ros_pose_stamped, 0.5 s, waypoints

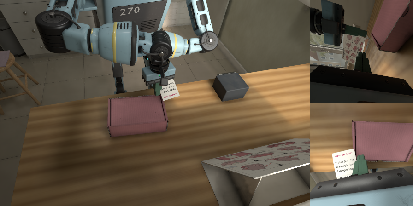R 504 -74 140, 1 -1 -100, 1 -100 1, 0. L 427 -20 146, 99 0 -14, -14 0 -99, 0. Base. Camera 965 -296 683, -58 27 -77, 38 92 3
right_pose: {position: {x: 0.5039, y: -0.0742, z: 0.1403}, orientation: {x: 1.000, y: 0.006, z: 0.003, w: 0.003}}
right_gripper: {position: 0.0000}
left_pose: {position: {x: 0.4265, y: -0.0198, z: 0.1458}, orientation: {x: -0.534, y: 0.535, z: -0.464, w: 0.461}}
left_gripper: {position: 0.0000}
base: {forward: 0.0000, left: 0.0000, turn_left: 0.000}

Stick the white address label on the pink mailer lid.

right_pose: {position: {x: 0.5039, y: -0.0747, z: 0.1399}, orientation: {x: 1.000, y: 0.006, z: 0.002, w: 0.003}}
left_pose: {position: {x: 0.4267, y: -0.0203, z: 0.1456}, orientation: {x: -0.534, y: 0.536, z: -0.464, w: 0.461}}
left_gripper: {position: 0.0003}
base: {forward: 0.0505, left: -0.0384, turn_left: -0.229}
